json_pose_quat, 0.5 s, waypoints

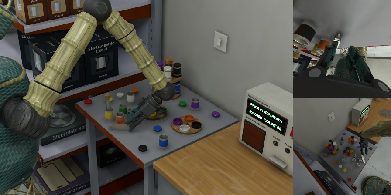R 549 -292 68, -45 51 -73, -76 -65 1, 34. Base. Camera -626 -1546 1223, 61 60 -51, 70 -71 1
{"arm": {"position": [0.549, -0.292, 0.068], "rotation": [0.149, -0.845, 0.389, 0.334], "gripper": 0.034}, "base": [0.000, 0.000, 0.000]}

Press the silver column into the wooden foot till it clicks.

{"arm": {"position": [0.545, -0.252, 0.066], "rotation": [0.130, -0.856, 0.421, 0.270], "gripper": 0.033}}
